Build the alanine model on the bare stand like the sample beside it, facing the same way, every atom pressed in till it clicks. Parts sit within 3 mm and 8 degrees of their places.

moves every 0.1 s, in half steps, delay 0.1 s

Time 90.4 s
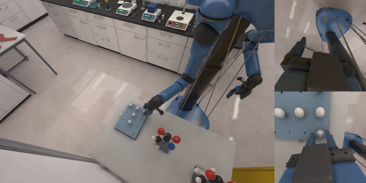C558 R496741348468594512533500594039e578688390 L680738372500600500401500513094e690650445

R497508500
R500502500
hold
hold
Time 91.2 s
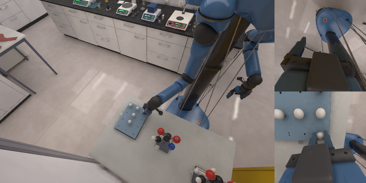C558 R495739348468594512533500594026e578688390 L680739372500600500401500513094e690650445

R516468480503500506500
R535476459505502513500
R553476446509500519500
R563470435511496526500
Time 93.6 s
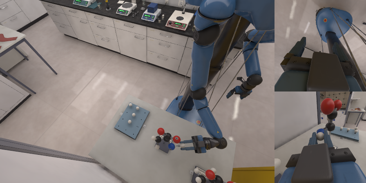C558 R546708277400499493494484599026e583681353 L680739372500600500401500513094e690650445

hold
hold
hold
R497500500500498500500
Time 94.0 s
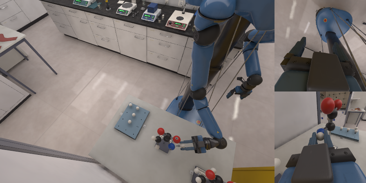C558 R546708277400499493494484599026e583681353 L680739372500600500401500513094e691650445

R492502500500496500500
R489504500500496500500
R486506501
R482506499
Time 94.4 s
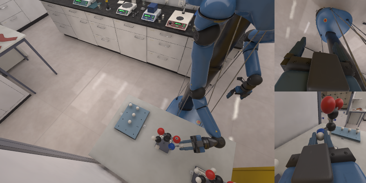C558 R544709277400499491491484598026e582682355 L680739372500600500401500513094e690650445

R479506499
R479506499
R470510500
R466512498
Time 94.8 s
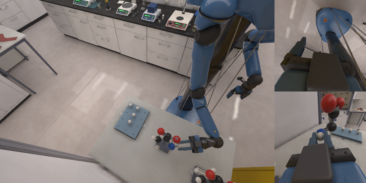C558 R543709277400499490491484598026e581682355 L681739372499600500401500513094e691650445

R463514499
R463514499
hold
hold
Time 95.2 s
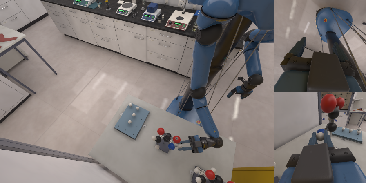C558 R542709277400498490491485598026e581682355 L681739372499600500401499513094e691650445

hold
R476508500
R487504499
R493502502
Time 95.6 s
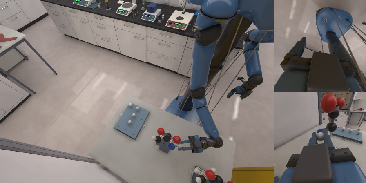C558 R542709277400498490491485598026e581682355 L681739372500600500401500513094e691650445

R496500502501502496513
R496500502
hold
hold
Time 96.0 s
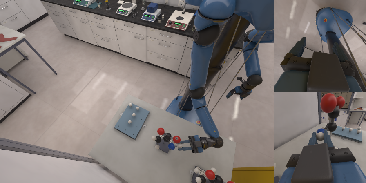C558 R542709277400500491491485598029e581682355 L680739372500600500401500513094e690650445

hold
hold
R503498500
R510498501
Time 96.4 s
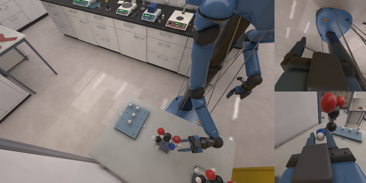C558 R542709277400500491491484598039e581682355 L680738372500600500401500513094e690650445

R516500501
R524500503
R531502507
R539512517498500493500
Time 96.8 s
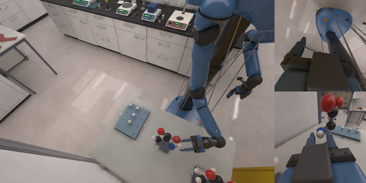C558 R547710278400500491491484598039e583682355 L680739372500600500401500513094e691650445

R538526532495500485500
R516540556495504473500
R487550578496512466500
R457550588499518463500
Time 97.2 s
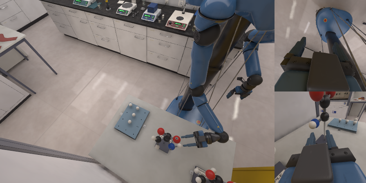C558 R550719292402522496494490599039e581685364 L680739372500600500401500513094e691650445

R433544590500522465500
R420536587500524467500
R417530581502524469500
R414524576500524473500
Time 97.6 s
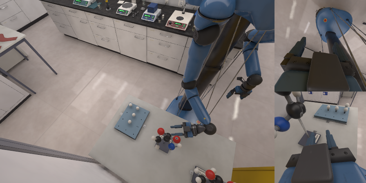C558 R535726308410543511507489599039e574688380 L680738372500600500401500513094e690650445

R412518574499524477500
R409516571498522479500
R406514566495520482500
R402512562492518485500
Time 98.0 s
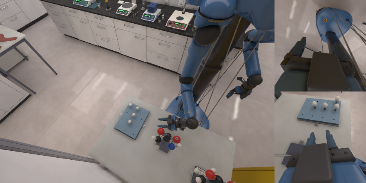C558 R512730326423559525523489597039e574688388 L680739372500600500401500513094e691650445

R399510556491516489500
R396508551488514495500
R396508545489510498500
R406506533490506502500
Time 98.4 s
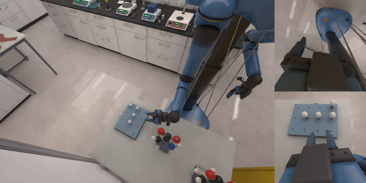C558 R490733337429565527532496595039e575688389 L680739372500600500401500513094e690650445

R420506521493504505500
R441508514496502504500
R462510509497500503500
R479508502
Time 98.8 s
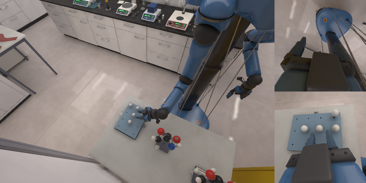C558 R480734340428565526533500594039e573688386 L680738372500600500401500513094e690650445

R490506502
hold
hold
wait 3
R487510505
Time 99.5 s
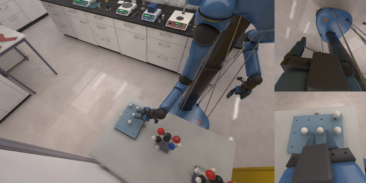C558 R478735340428564525533500594039e573688385 L680739372500600500401500513094e691650445

R476520508
R472524510
R473522508
R479518505
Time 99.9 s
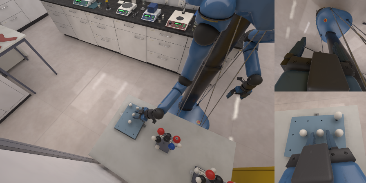C558 R473739342428564525533500594039e570688383 L680739372500600500401500513094e691650445

R487512505500500500461
R494504503
hold
hold
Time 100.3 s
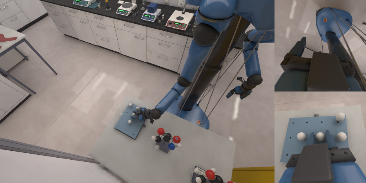C558 R471742343428564526533500594028e569688382 L680739372500600500401500513094e690650445

hold
hold
hold
R500492500
R500482500
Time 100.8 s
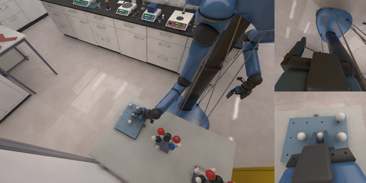C558 R471740343428564525533500594026e570688383 L680739372500600500401500513094e691650445

R500470500
R501460499
R510448493499498499500
R521440484499496499500
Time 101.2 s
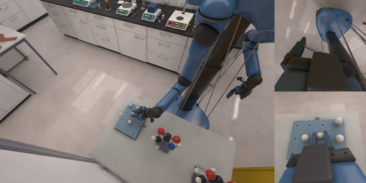C558 R472732342428565525533500595026e571688384 L680739372500600500401500513094e691650445

R536434470498490496500
R549430458497486494500
R559424451497482497500
R566420446497480497500
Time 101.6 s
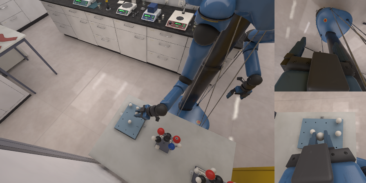C558 R482717333427567516523502597026e573688386 L680739372500600500401500513094e690650445

R570416445498476496500
R569414446498474496500
R567414448497474497500
R566412446496472499500
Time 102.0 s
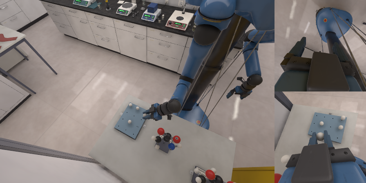C558 R497698322428569501504503600026e574688387 L680739372500600500401500513094e691650445

R567414442496470499500
R568418438496468499500
R571424429494466497500
R573434421493464496500
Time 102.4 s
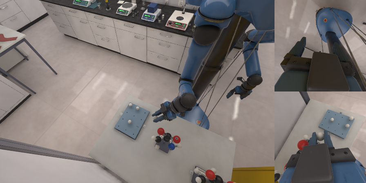C558 R512680308431569481480507598026e571688380 L680739372500600500401500513094e690650445

R574448411493464496500
R574462405493464496500
R566476414491470495500
R555490429493476493500
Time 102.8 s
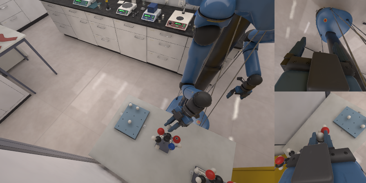C558 R528672289440570461457513589026e571686369 L680739372500600500401500513094e690650445

R536506455496484496500
R519516477497492497500
R508516491
R503510497
